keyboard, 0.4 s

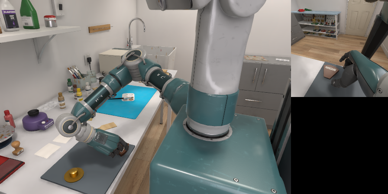R -110 493 617, 19 82 55, 94 1 -34, 46, tips 15 5 125, 15 88 125, 6 44 74, -10 40 66, -22 39 59. Base. Camera 554, 0 41 91, 100 -1 0

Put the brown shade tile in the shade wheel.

> d11 f31 w31 x1
